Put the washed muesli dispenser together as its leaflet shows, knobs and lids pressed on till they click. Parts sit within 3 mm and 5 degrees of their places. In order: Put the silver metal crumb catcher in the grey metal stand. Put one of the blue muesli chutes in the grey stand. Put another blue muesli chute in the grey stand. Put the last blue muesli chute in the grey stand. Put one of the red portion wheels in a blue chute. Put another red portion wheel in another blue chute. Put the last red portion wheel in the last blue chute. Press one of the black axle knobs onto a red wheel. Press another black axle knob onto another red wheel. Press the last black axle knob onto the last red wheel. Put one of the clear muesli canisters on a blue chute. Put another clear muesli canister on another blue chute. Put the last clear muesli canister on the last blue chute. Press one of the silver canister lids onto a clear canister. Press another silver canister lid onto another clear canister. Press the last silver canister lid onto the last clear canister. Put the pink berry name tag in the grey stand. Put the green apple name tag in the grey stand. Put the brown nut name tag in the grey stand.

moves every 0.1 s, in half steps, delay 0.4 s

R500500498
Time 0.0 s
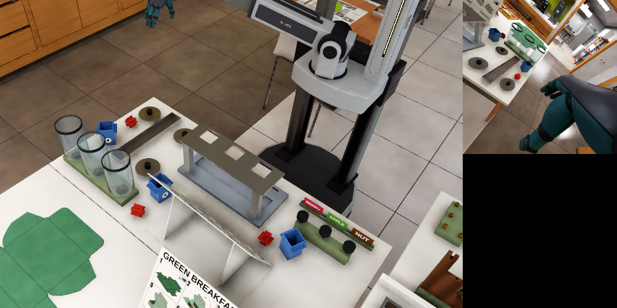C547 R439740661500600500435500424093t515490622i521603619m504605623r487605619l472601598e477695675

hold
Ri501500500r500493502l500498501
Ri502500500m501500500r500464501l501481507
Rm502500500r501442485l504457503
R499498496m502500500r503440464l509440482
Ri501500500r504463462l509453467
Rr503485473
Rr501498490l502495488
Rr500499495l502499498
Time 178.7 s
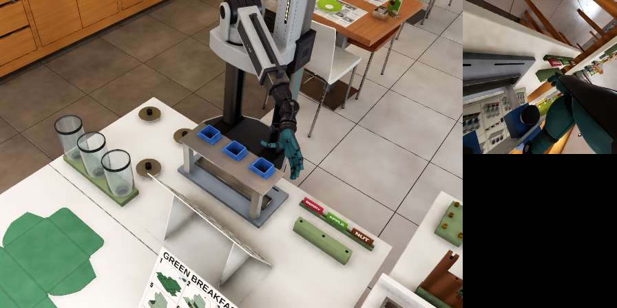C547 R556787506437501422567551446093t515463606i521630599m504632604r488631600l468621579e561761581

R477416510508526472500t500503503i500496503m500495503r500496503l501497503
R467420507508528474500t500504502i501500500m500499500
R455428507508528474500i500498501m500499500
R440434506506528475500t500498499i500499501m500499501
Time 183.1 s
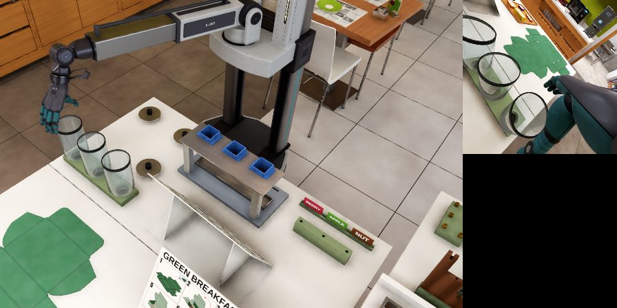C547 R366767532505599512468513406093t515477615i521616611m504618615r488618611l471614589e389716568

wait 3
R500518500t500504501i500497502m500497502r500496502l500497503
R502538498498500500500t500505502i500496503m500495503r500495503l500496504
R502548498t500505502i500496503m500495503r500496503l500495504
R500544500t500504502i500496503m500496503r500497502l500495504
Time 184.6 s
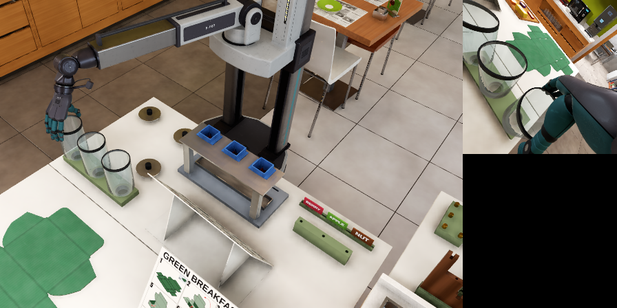C547 R367777531504599511468512406093t515484618i521606618m504608621r488610618l471603597e390725568

Rt500505501m500495500r500496500l501500500
Rm500495500r500496500
Rt500501500m500499500r500496500
Rt500509501i500497501m500498500r499500500l500498502
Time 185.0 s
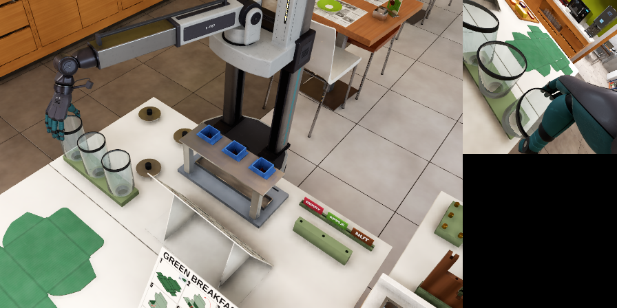C547 R367777531504599511468512406093t515488621i521602619m504601623r488601620l471600599e390724568

Rt500518502i500493502m500495500l500496503
Rt500524502i500490503m500493501r500502500
Rm500491501
Rm500490500r500499500l500499501
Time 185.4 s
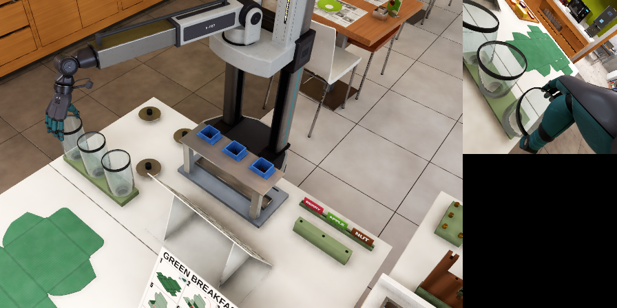C547 R367777531504599511468512406093t515492622i521605618m504598623r488595620l472600599e390724568

R500498500i499491502m500490500r500499500
R500478500
R503456504t500522501
R523436515500506502500
R547426527503510504500
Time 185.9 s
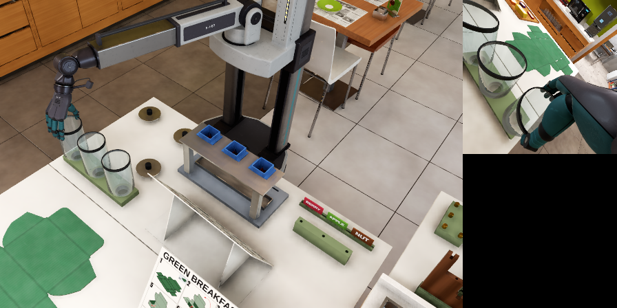C547 R367777531504599511468512406091t515495622i521603619m504598623r488597620l472596601e390724568

R570432535503514506500
R587440537503516506500
R598446531501516504500
R601450524500516502500
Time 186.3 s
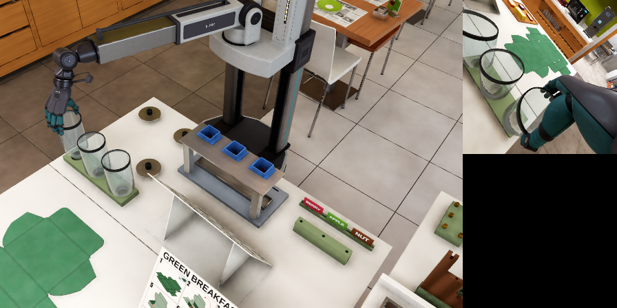C547 R368769532504599511466512407090t515495622i521601619m504598623r488596620l472596602e392717569

R606452515500516502500
R606456507501516504500
R607456499501514504500
R605454495500514502500
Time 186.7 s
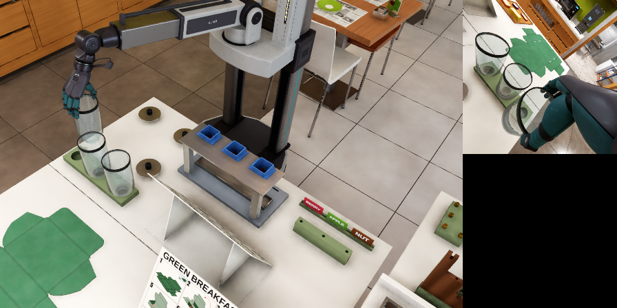C547 R385756540501599512456511411090t515495622i521601619m504598623r488596620l472596602e413707576

R606454491498514502500
R607454487498514502500
R607454485498514502500
R605454483498514502500
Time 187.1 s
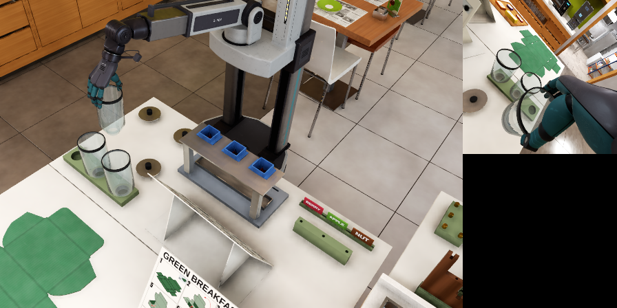C547 R408747542499599511445509417090t515495622i521601619m504598623r488596620l472596602e437699579

R602456482498514502500
R604458481498514502500
R606460481496514503500
R607462483496514501500
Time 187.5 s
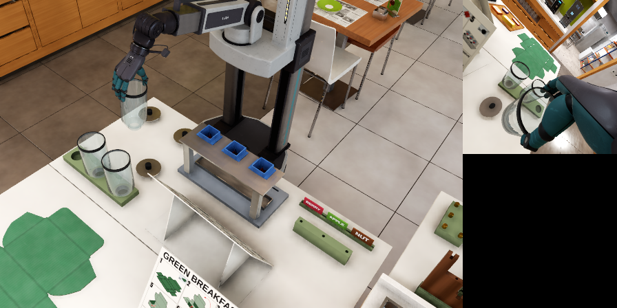C547 R430737540498599510437506423090t515495622i521601619m504598623r488596620l472596602e460692578

R607466483498514500500
R606470481498514502500t499522501i500493502m501490501
R610478480498514502500
R610484480498514502500
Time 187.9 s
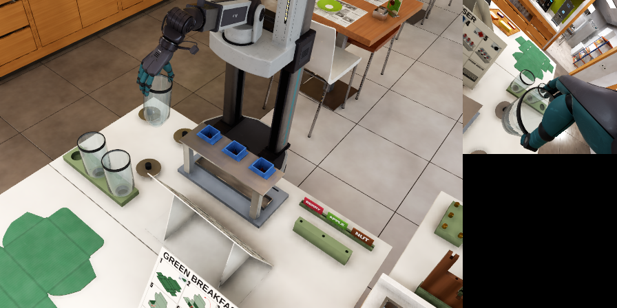C547 R453728536496600508429503430090t515495622i521601619m504598623r488596620l472596602e481686575

R610492478496514501500
R604502477496514501500
R578516481498512500500
R550524486500508500500
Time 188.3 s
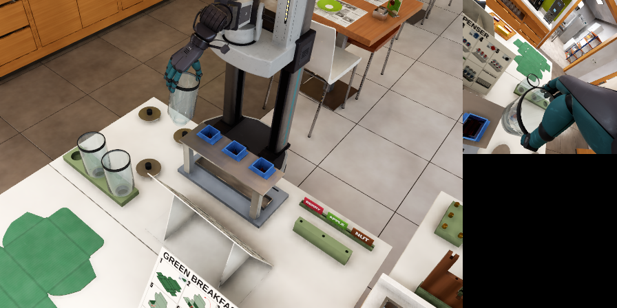C547 R476722532495600506421500438090t515495622i521602619m504598623r488596620l472596602e503682571

R521518493500504500500
R506508497
hold
R496498501500500498500
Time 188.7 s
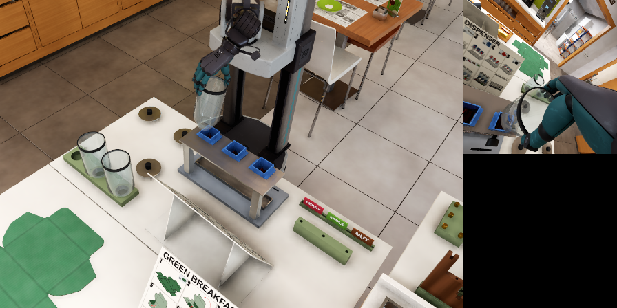C547 R498723528493600504415497447090t515495622i521602619m504598623r488596620l472596602e522683567

hold
Rt501521501i499492502
R500502498502500502500
R501504496507502503500
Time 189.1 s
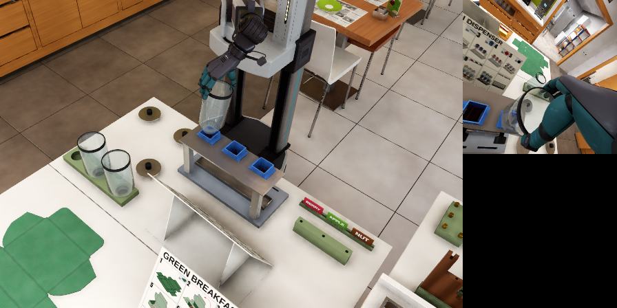C547 R501725527493600504414496448090t515495622i521602619m504598623r488596620l472596602e526685566

R500510498
R498514498
R496512501
R498508498
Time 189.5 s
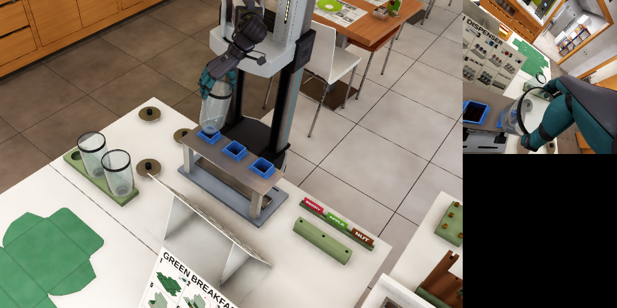C547 R501725527494600504414497449090t515495622i521602619m504598623r488596620l472596602e526685565

R502504498
R505502495
R506500499
R505498503
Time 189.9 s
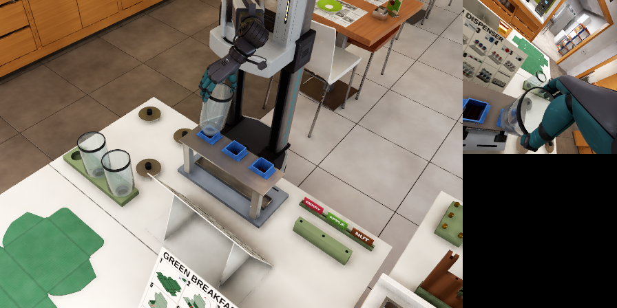C547 R501728527493599507414497449090t515495622i521602619m504598623r488596620l472596602e526687564

R497500505500500498500
R488502502501500494500
R480506499502500489500
R475506498502500486500
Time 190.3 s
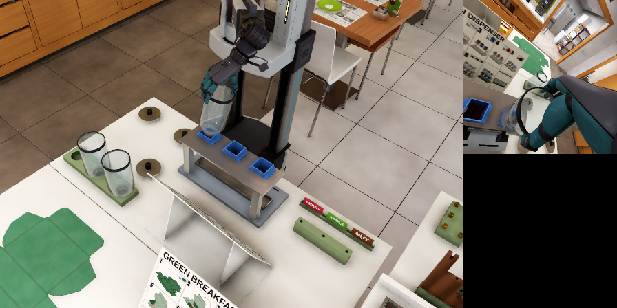C547 R503729526492599507414497449090t515495622i521602619m504598623r488596620l472596602e527688564

R473506498501500484500
R471506498501500484500
R471508498502500486500
R475508498500500488500
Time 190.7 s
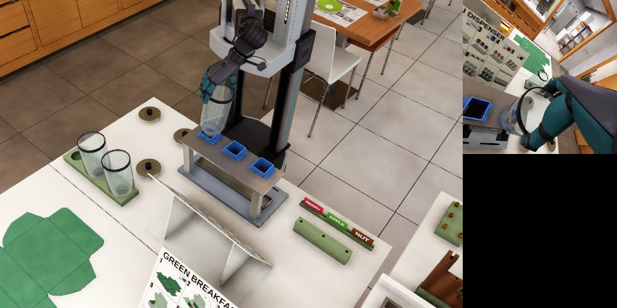C547 R501729527496600507414500449090t515495622i521602619m504598623r488596620l472596602e525688564

R486506498
R494504499502500498500
R496502501
R496500501500500500500
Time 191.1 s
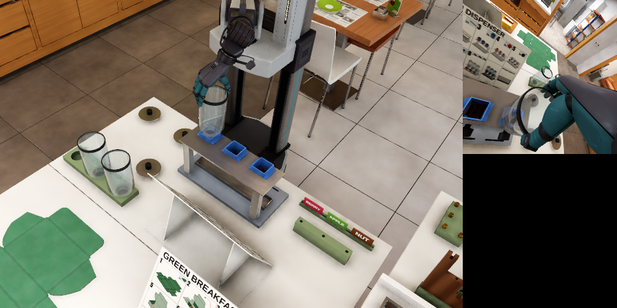C547 R496731526507599508414510449090t515495622i521602619m504598623r488596620l472596602e516687563

hold
hold
hold
hold
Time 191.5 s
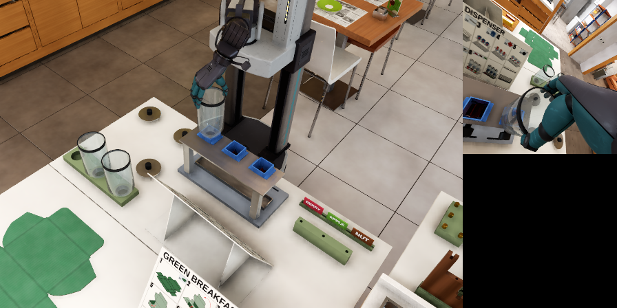C547 R495732526510599509415513449090t515495622i521602619m504598623r488596620l472596602e514687562

R494500499
hold
R496500501
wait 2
Rt500516501i499495501m501492500
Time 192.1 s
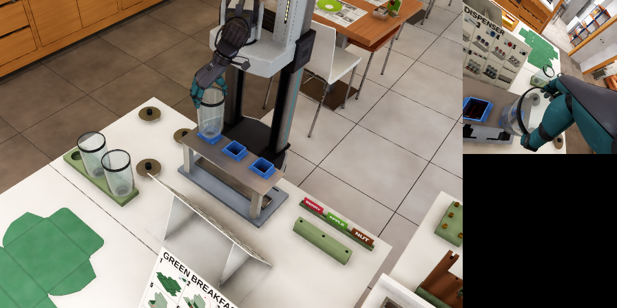C547 R495732526509599509415513449090t515495622i521602619m504598623r488596620l472596602e514687562

Rt500505500i500498500m500497500
Rt500499500i500501500m500501500
Rr500501500l500501500
Ri500501499m500501500r500502500
R496498501t500500501i500501499m500501500r500502500l500502499
R496496501t500498500i500503498m500503500r500504500l500503499
R496492499t500492497i500508496m500509498r500506500l500506497
R498480498t499489495i500511494m500513495r500515495l500509494
R498466500t502489495i500511493m500512494r500512495l500512491
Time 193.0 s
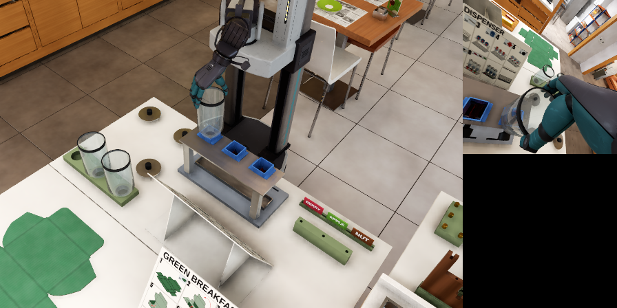C547 R495732526509599509415512449093t515493622i521604618m504600623r487598620l472596601e514688562

R498454500t500493496
R496454501t499497498i500502499r500505497
R496470501i500499501
Ri500498502
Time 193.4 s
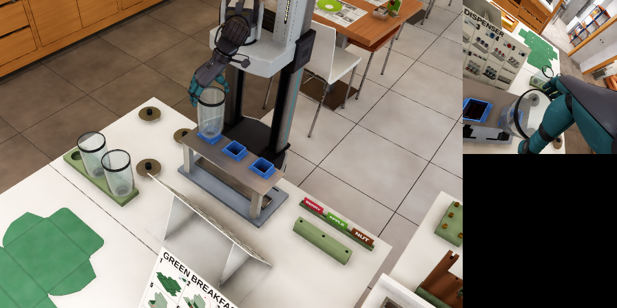C547 R495729526509599509415512449093t515484619i521613613m504611620r487609617l472604597e514686562

Ri500497502
R498500500i500498501
R500498498
R509496480496494503500
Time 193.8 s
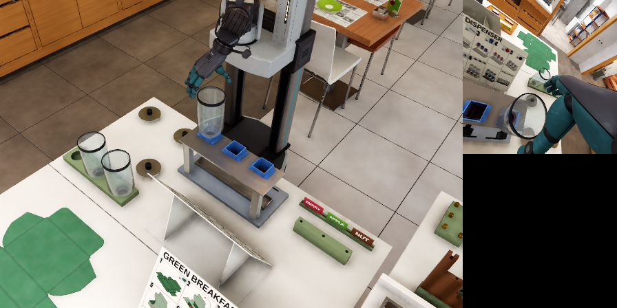C547 R494722526509599509415512449093t515479616i521617611m504615617r487616613l472611591e514679562

R522498460493488507500
R535518438490480512500
R542544422486476512500
R538564423484474513500
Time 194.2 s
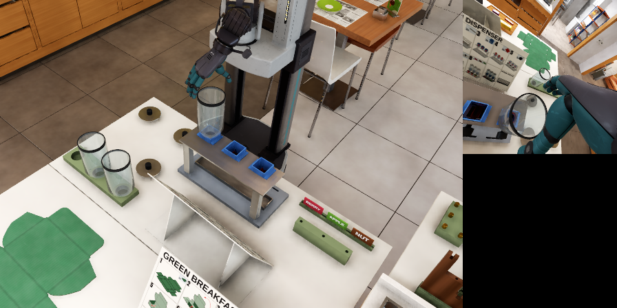C547 R495722526509599508415512449093t515479616i521614612m504615617r487616613l472611591e514678562

R535578428484474513500
R526590433484474513500
R519596440484474513500
R509604456482476511500
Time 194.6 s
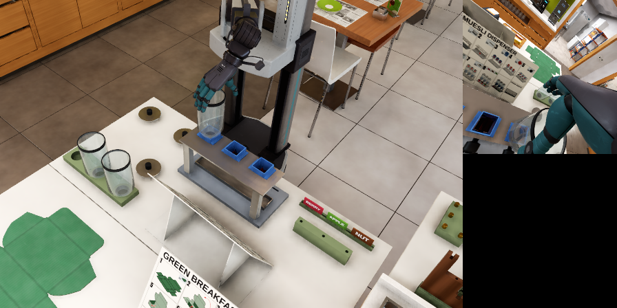C547 R503727512500600502423501436093t515479616i521614612m504616617r487616613l472611591e521683556

R503606471482478511500
R498592486487484506500
R497570496492492503500
R496540501496496501500
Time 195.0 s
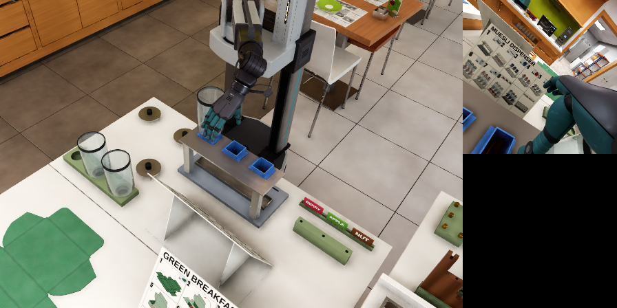C547 R508743499492599492435489425093t515479616i521614612m504616617r487616613l472611591e526702551

hold
hold
hold
R496514501
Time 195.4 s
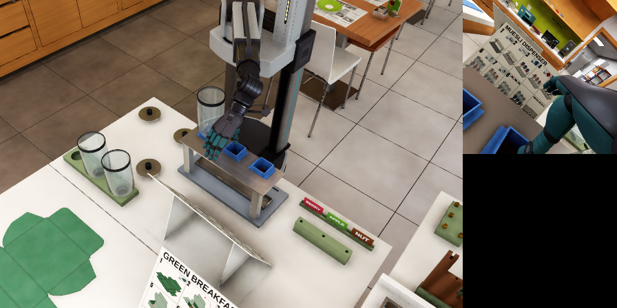C547 R508763495488598482445478419093t515479616i521614612m504616617r487616613l472611591e526721553

R496528501498502498500
R496540501
R498542500
R498540500
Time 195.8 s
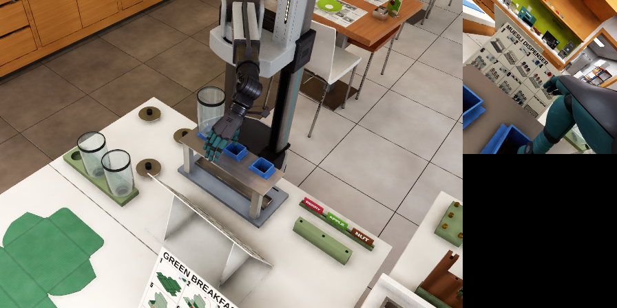C547 R508764495488597481446478419093t515479616i521614612m504616617r487616613l472611591e526722554

R498532500
R498520498
R500510498
R500504498
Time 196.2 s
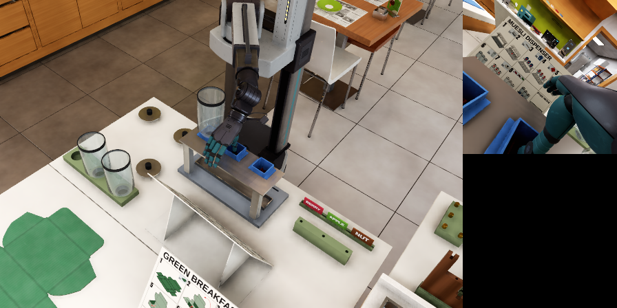C547 R508771495488597480445477420093t515479616i521614612m504616617r487616613l472611591e526729554

R500502498
R502500498
R502500498
hold
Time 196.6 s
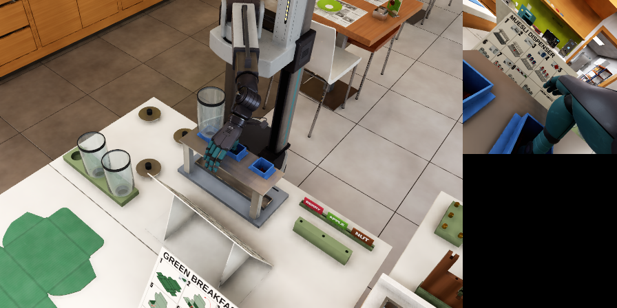C547 R508776495488597480445477420093t515479616i521614612m504616617r487616613l472611591e526733554

hold
hold
R496476501502500500500
R496452501502498502500
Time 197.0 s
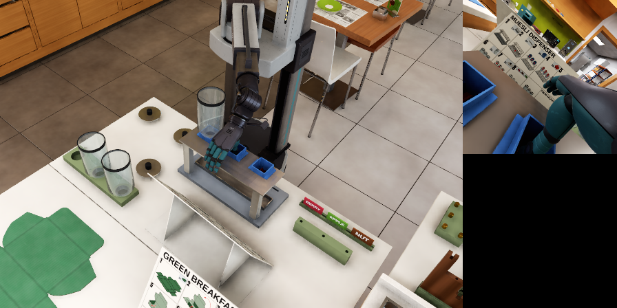C547 R509776494488597480445477420093t515479616i521614612m504616617r487616613l472611591e527733553

R498432500
R507424493
R534442470
R562472447
R579490435
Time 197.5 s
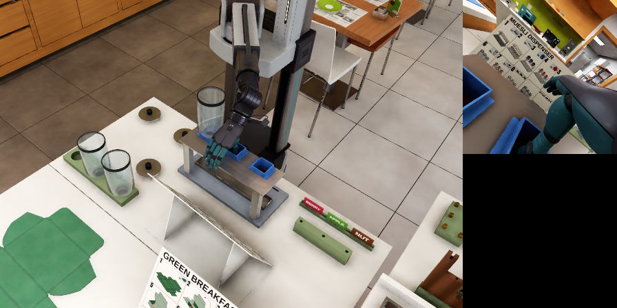C547 R509772494488597481445478419093t515479616i521614612m504616617r487616613l472611591e526729553

R579498435
R570514442
R555530453
R528546473
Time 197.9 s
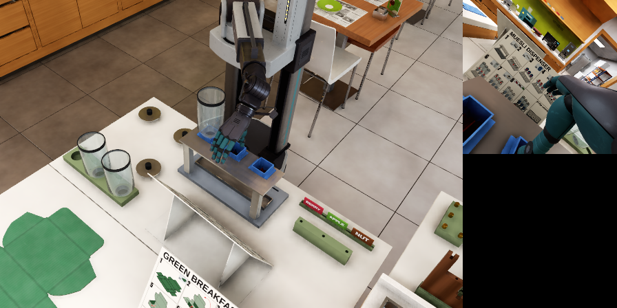C547 R516760489487597481446478419093t515479616i521614612m504616617r487616613l472611591e533719547

R509554491
R498554500
R496548501
R496534501
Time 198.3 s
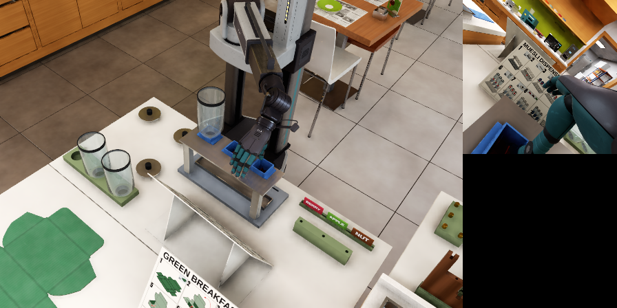C547 R531763476487597482446478419093t515479616i521614612m504616617r487616613l472611591e546721535

R496516503
R494504503
R494500503
R494500503
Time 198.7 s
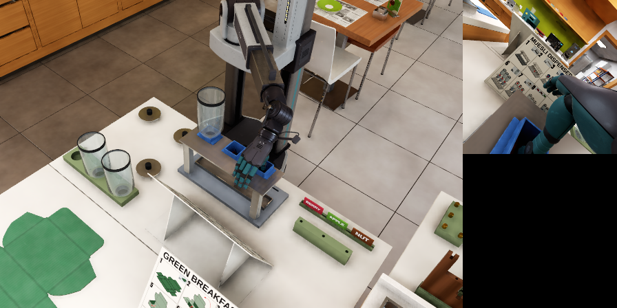C547 R533773475487597481446477419093t515479616i521614612m504616617r487616613l472611591e547731534

R494500503
hold
hold
hold
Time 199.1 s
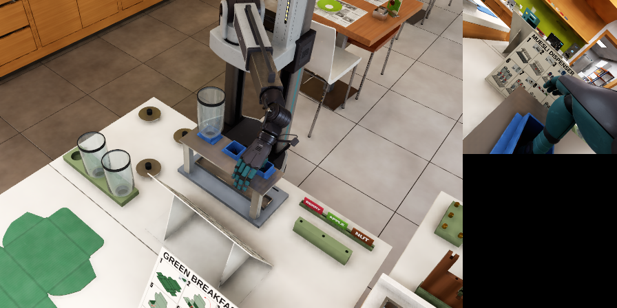C547 R532776476488597481446477419093t515479616i521614612m504616617r487616613l472611591e546733534

R499500496t500498499i500502499m500503498r500502498l500502498
R501500494500500498500
R501500496
R500498498
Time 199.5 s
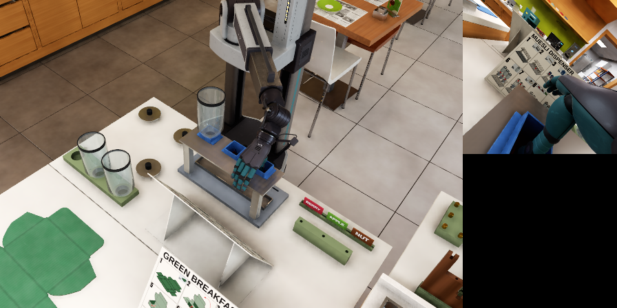C547 R532776476488597481446477419093t515479616i521614612m504616617r487616613l472611591e546733535

R500496498
R498490500
R496476501
R496460501
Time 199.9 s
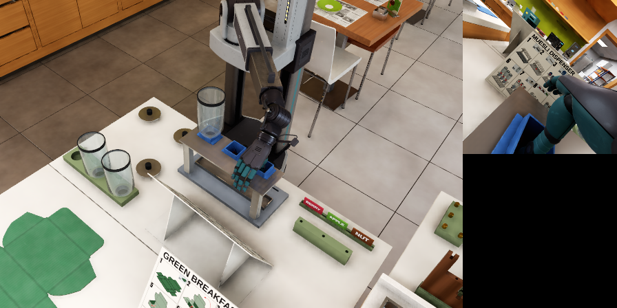C547 R532776475488597481446478419093t514477616i521616611m504618615r487618611l472613590e546733534

R496450501
R496448501
R492448501
R480454503502502498500
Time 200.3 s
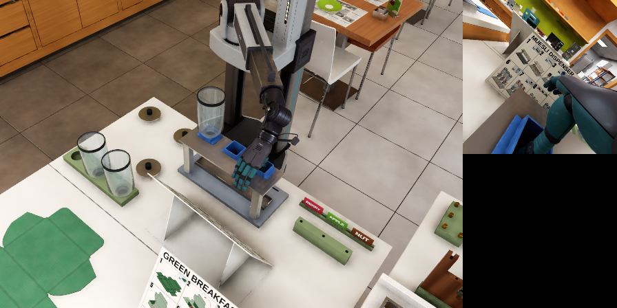C547 R532774475488597481446478419093t514477616i521616611m504618615r487618611l472613589e546731534

R448458506505506495500
R416466509507510495500
R394472511509512492500
R393480513509512492500
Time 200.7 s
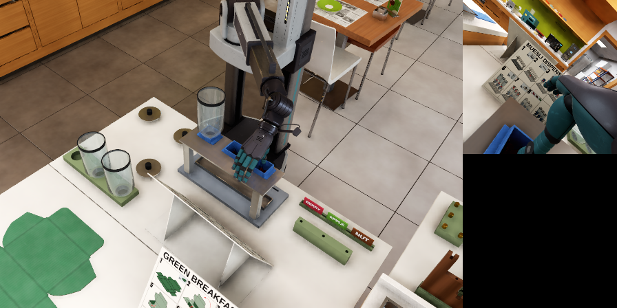C547 R532764475488598481446478419093t514477616i521616611m504618615r487618611l472613589e546722534

R391480513507512493500
R389484516507512493500
R387488516507510493500
R391490515507510495500
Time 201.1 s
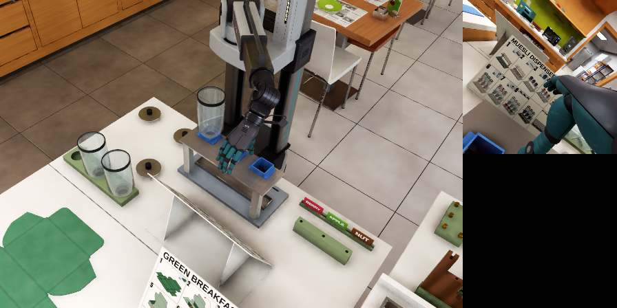C547 R517756477491599486440484422093t514477616i521616611m504618615r487618611l472613589e534713533

R389492514507512495500
R389498514505512495500
R389504514505512495500
R389506514505510495500
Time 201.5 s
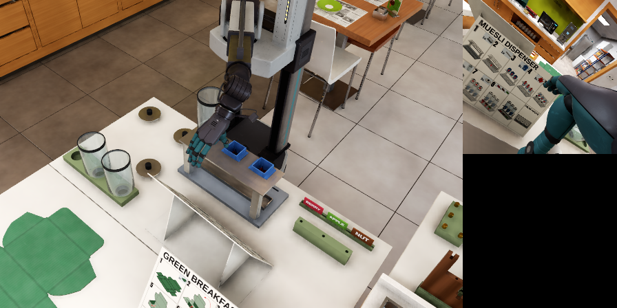C547 R495753481496600492433492426093t514477616i521616611m504618615r487618611l472613589e514709532

R389510514505510495500
R391512513505512495500
R393516513505512495500
R393518513505512495500
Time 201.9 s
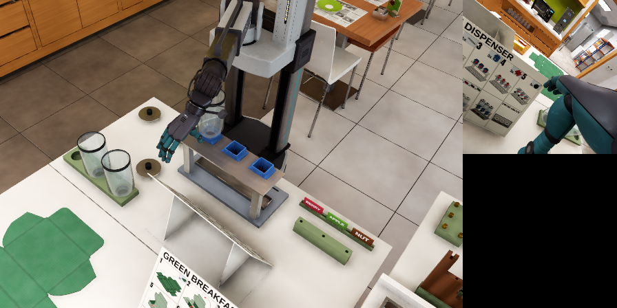C547 R475752483500600496428497431093t514477616i521616611m504618615r487618611l472613589e495706531

R393522513503510495500
R390524511503510495500
R394528511505512495500
R403534512505512495500
